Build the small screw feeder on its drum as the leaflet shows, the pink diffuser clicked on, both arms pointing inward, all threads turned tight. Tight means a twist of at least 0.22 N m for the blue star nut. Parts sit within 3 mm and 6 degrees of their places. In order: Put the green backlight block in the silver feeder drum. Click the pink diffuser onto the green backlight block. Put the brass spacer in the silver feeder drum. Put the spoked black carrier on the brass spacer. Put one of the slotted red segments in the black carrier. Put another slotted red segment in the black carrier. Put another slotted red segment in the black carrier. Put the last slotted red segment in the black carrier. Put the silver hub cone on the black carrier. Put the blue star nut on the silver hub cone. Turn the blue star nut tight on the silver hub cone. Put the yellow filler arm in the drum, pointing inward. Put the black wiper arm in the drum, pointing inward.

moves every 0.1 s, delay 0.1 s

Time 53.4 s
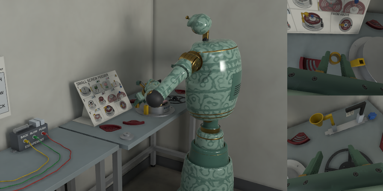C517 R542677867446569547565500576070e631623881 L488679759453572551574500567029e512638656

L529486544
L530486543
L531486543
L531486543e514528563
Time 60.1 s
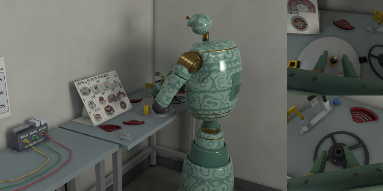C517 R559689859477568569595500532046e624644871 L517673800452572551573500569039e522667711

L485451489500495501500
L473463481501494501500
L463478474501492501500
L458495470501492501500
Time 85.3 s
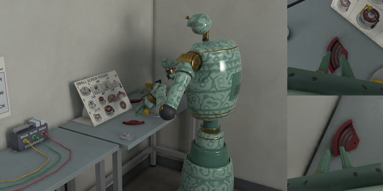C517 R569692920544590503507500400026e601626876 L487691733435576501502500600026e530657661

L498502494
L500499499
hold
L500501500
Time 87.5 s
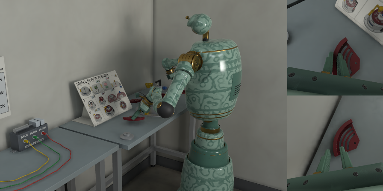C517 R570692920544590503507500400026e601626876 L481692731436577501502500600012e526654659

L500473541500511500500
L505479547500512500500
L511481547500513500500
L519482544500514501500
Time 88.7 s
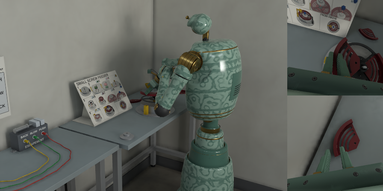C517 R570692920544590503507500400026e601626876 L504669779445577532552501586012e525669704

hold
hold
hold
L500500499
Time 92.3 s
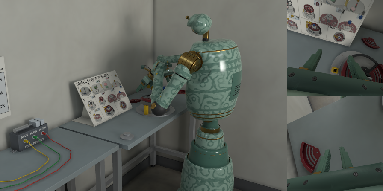C517 R554683888537585463429500429026e597621876 L489661770442575532549500587070e520666701

R485504467498519499500 L471518459501497502500e497476432
R484504467498518499500 L476518455502497503500e505473432
R483504466498518499500 L479519453502497503500e510469435
R483504466498519500500 L482519452501497502500e512464440
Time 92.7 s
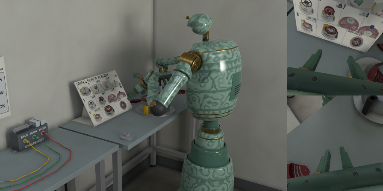C517 R547684873528583452413501451026e598623876 L477669752438572531545500589070e518656672

R483504467498519500500 L484518454501498502500e513460448
R484505468497518500500 L487514462501498502500e510463461
R483504468497518501500 L490510472e506470474
R482505469498519501500 L495506485
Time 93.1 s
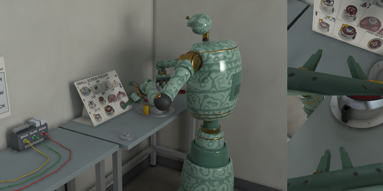C517 R540686859514581443403501477026e601625876 L470676734435570530542500591070e522640649

R482504470498519500500 L499502495
R481504471498519500500
R479503474498518501500
R477503478498518502500
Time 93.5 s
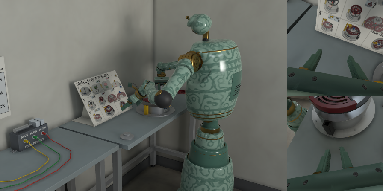C517 R532688846498580440400501505026e603629875 L469677732435570530542500591070e523635646

R474503483498519502500
R473504488498519502500
R471503492498519502500
R468502496498519502500
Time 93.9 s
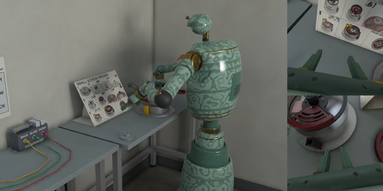C517 R520689839480577440405501533026e603632874 L469677732435570530542500591070e523635646

R466502500499518502500
R465501504499518502500
R463501507499519502500
R463501508499519502500
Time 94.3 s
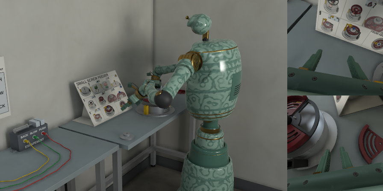C517 R506690840463575445418501557026e598634871 L469677732435570530542500591070e523635646

R463501509499519502500
R463501509500519503500
R464501509500518503500
R470501508500515502500
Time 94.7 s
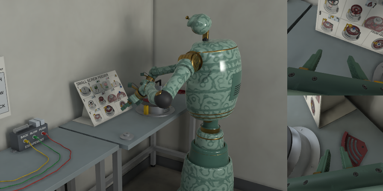C517 R490691843448573456437501577026e590635866 L469677732435570530542500591070e523635646

R477500507501512502500
R488500505501507502500
hold
hold
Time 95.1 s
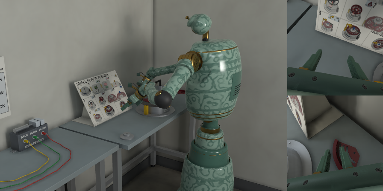C517 R482691845441572464448501586026e585635863 L469677732435570530542500591070e523635646

hold
hold
hold
R499509495
R499519491
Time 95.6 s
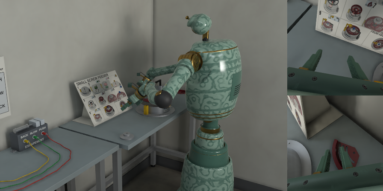C517 R482691846440572464448500586026e585635863 L469677732435570530542500591070e523635646

R499522493
R500518496
R500511498
hold
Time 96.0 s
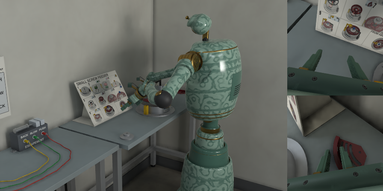C517 R481700843441572464448500586026e583639859 L469677732435570530542500591070e523635646

hold
R501499500500501500474
hold
hold
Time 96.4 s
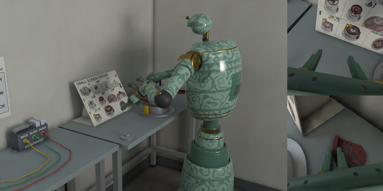C517 R481700843440572464449500586012e583640858 L469677732435570530542500591070e523635646

hold
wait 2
R500487499500499500500
R501473498e504484514
R506461491500498500500
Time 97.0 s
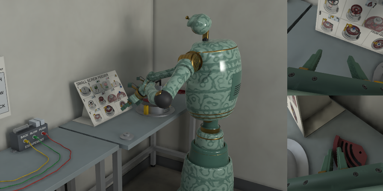C517 R481697843440572464449500586011e583639859 L469677732435570530542500591070e523635646

R512457482500496500500
R517459474500495500500
R520465468500495500500
R518475470500495500500e507484511
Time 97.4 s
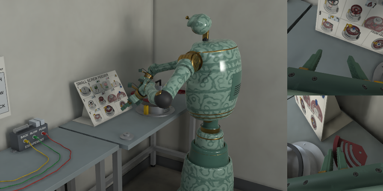C517 R487680834442572462445499583011e588630868 L469677732435570530542500591070e523635646

R514484475499496500500e497465511
R512487479499496500500e489443510
R513488482e486437504
R519486476500496499500e482429494
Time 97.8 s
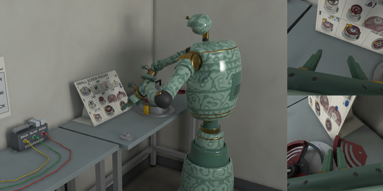C517 R493672823444571458440499580011e588614873 L469677732435570530542500591070e523635646

R527484469500495499500e479421483
R533483466501494500500e478421471
R536485465501494500500e481429462
R538487464500494499500e487448465
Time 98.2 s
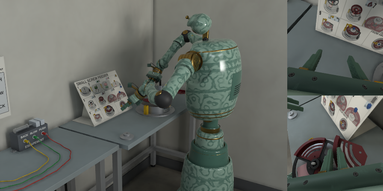C517 R505666810447571454434500575011e579581866 L469677732435570530541500591070e523635646

R539490465500494499500e496469478
R540490465500494500500e500478485
R541491464500494500500e499483486
R539499465500494500500e493492486
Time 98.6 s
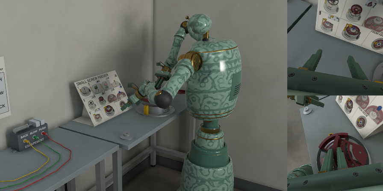C517 R522661795451572451429500570011e576564854 L469677732435570530542500591070e523635646

R535511468500494500500e486505488
R525520478500495500500e484519495
R512524490500497500500e487527505
R504519498
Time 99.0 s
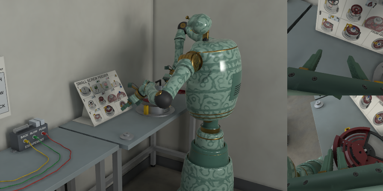C517 R534667783455572447424499565011e571565849 L469677732435570530542500591070e523635646

R501508500
R500501500
hold
hold
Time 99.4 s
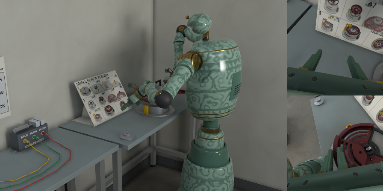C517 R535671783455572447423499564011e569571851 L469677732435570530542500591070e523635646

R500500499
R500502497
R499504496500501500500
R500504497
R500504499
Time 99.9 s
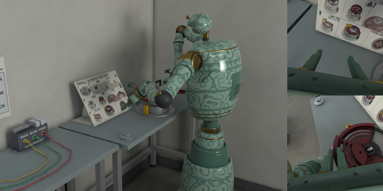C517 R534672782455572447424499565011e568571849 L469677732435570530542500591070e523635646

R501505500
R501505500e500509505
R500505500e500508505
R500505500
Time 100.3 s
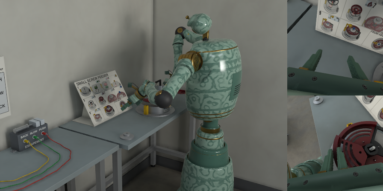C517 R534674782454572448424499565011e567574850 L469677732435570530542500591070e523635646

R500505500
R501505500
R501505500
R501505500
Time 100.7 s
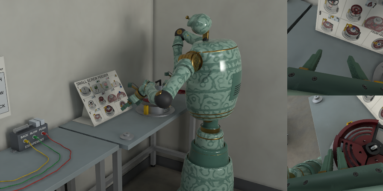C517 R534677782454572447424499565011e566577851 L469677732435570530542500591070e523635646

R500504500e501508505
R500502500e502506506
Re501503502
hold
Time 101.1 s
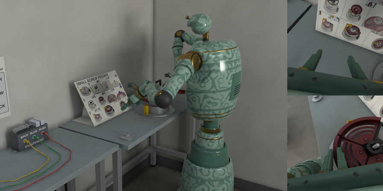C517 R534678782454572448424499565011e566580852 L469677732435570530542500591070e523635646

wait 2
R500500500
hold
R501501500
hold
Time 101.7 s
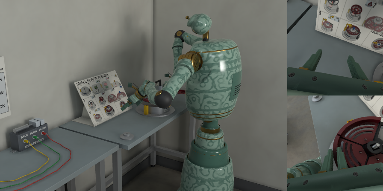C517 R534678782454572448424499565011e566580852 L469677732435570530542500591070e523635646

hold
R500500500499500499510 L499498500
L495494503
L491489506500500501500
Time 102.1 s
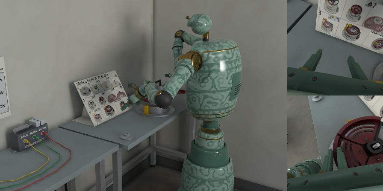C517 R534679782455572447424499565013e566580852 L469677732435570530542500591070e523635646

L489486507
L490486506
L494491504
R501497500
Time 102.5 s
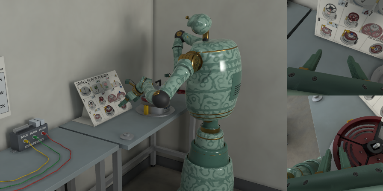C517 R534679782455572447424500565021e566580853 L464672734435570530542500591070e520636649

R500486500500499500500
R499476501501497500500
R499477504501490500500
R499484506501484499500e517488514
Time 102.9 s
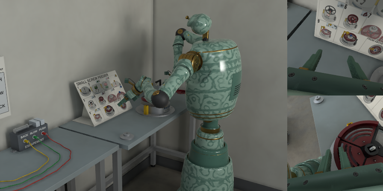C517 R534673782456572447423500563021e568575853 L464671735434570530542500591070e519636649

R498491509501482499500e516501518
R498497509501481499500e516518525
R499500509501481499500e518532530 Le501501500
R499501510502481499500e519539530
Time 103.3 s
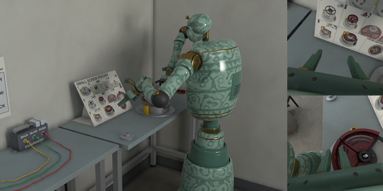C517 R533669785472573438409500541021e576575861 L464671735434569530542500591070e519636649

R498500511502481500500e516541523
R499500511502481500500e510533514 L500499500
R499500510502481499500e502525505
R499500509502481499540e498523501
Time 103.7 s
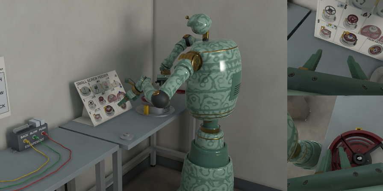C517 R532669790490575435401499514021e582591870 L464671735434569530542500591070e519636649

R499500510501481500540
R499500511501481500534
R499499511502481501500
R498499510502481501500e489507491
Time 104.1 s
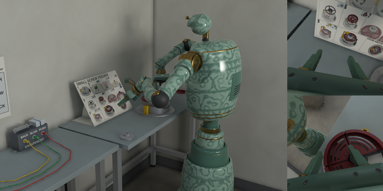C517 R532669795509577437401500485070e580599870 L464671735434569530542500591070e519636649

R498500511502481500500e489511491
R498501511502482500500
R498500512502482501500
R498499512502481502500e488504489
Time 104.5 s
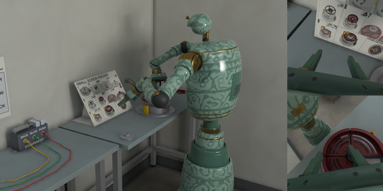C517 R531669800526579444409499458070e575602866 L464671735434570530542500591070e519637649

R498499511502481501500e489508489
R497500512502481501500
R497500513502481501500
R497500512501482502500
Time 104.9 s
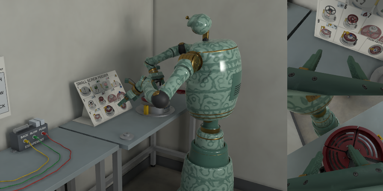C517 R529669806539581455425499434070e570604861 L464671735434569530542500591070e519636649

R497500512501482502500
R497500512502481502500
R496499513502481502500
R496499513501481502500
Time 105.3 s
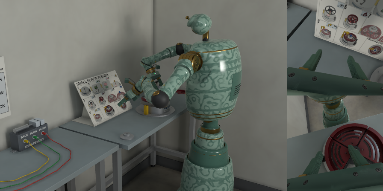C517 R528669811547583469447498415070e566604856 L464671735434569530542500591070e519636649

R496500513501482502500
R497500512501482502500
R497499512501481502500
R497499512501482502500
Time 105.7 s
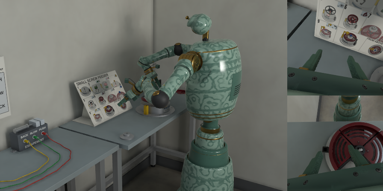C517 R526669817551584484473498404070e563604852 L464671735434569530542500591070e519636649

R499500507500489501500
R500500502
hold
hold
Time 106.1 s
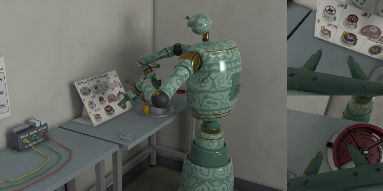C517 R525669820552585493490498401070e562604850 L464671735434569530542500591070e519636649

hold
hold
R501499500
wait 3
R500499505500492501500
R499499510500484502500
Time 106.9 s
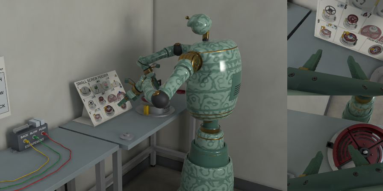C517 R525668821552585494491498400070e562603850 L464671735434569530542500591070e519636649

R499499512500481502500
R500500513500481502500
R501500513500482502500
R501499512500482502500
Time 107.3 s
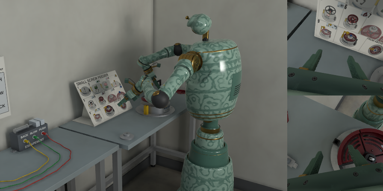C517 R525668826549587508519498402070e562604851 L464671735434569530542500591070e519636649

R502499512499481502500
R503499512499481502500
R503499512499481502500
R503498512499482502500e509507510
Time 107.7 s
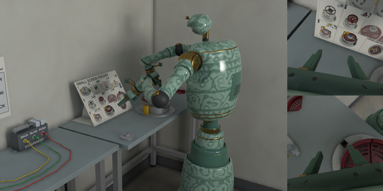C517 R526668831542589520547498412070e564605854 L464671735434569530542500591070e519636649

R504499512499482502500
R504499511499481502500
R504499511499481501500
R504499511499482501500
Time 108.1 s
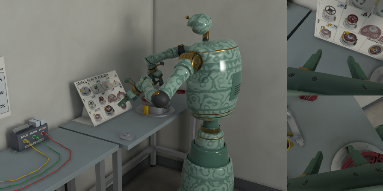C517 R527668836532590529570498429070e569607859 L464671735434569530542500591070e519636649

R504499511499482501500
R504499511498482501500
R504499511498481501500e514505512
R504499511498481501500
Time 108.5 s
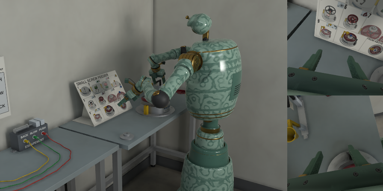C517 R529667841521591534587498451070e575611864 L464671735435569530542500591070e519636649

R504499510498482501500
R504499510498482501500
R504500510498481501500
R504499510498481500500
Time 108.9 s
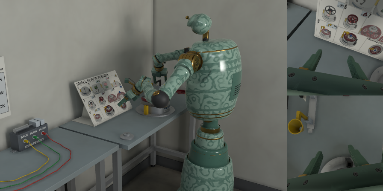C517 R530667846509593536597499478070e582614869 L464671735434569530542500591070e519636649

R504499510499482500500
R504499510498482501500
R504499509498482500500e520518506
R505499509498482500500
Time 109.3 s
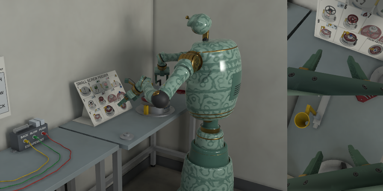C517 R532667850499594534600499506070e590620873 L464671735435569530542500591070e519636649

R504499509498481500500
R504499509498481500500
R504500509498482500500
R505500509498482499500
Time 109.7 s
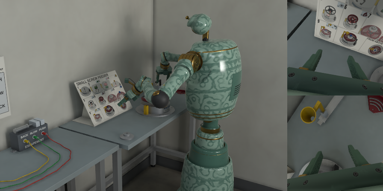C517 R534666854489595530594500534070e599627875 L464671735434569530542500591070e519636649

R505499509498481499500
R505499509498481499500
R505499509499481499500
R505499508499482499500e516508500
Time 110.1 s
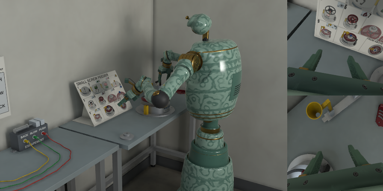C517 R536666858484596523581500559070e607631876 L464671735434569530542500591070e519636649

R504499507499484500500
R503499506499487500500
R502499503499493500500
hold
